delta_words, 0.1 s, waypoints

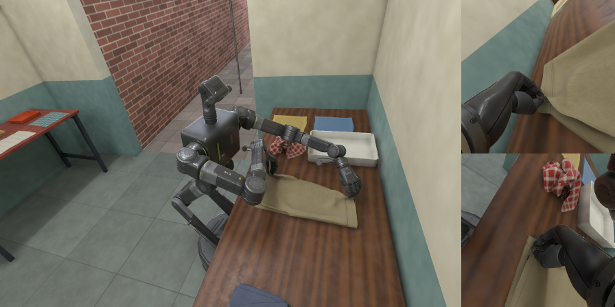R 88 951 1099, -1 96 -29, 54 25 80, 0, tips 16 49 120, 25 56 126, 3 55 126, -12 49 122, -28 51 109. L 457 945 868, 17 94 -30, -6 32 95, 0, tips 17 -47 121, 21 -58 126, 4 -50 123, -12 -48 122, -27 -51 110. Base. Camera 986, -8 58 81, 99 13 0

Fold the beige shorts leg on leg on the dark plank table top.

R left 3 down 5 away 6 tipnear 3 tipleft 1t504522488i495481491m501490495r500500500l500500500 L right 6 down 4 tipnear 1 ccw 1t503475486i498522491m501504498r500500500l499499500 B500500500
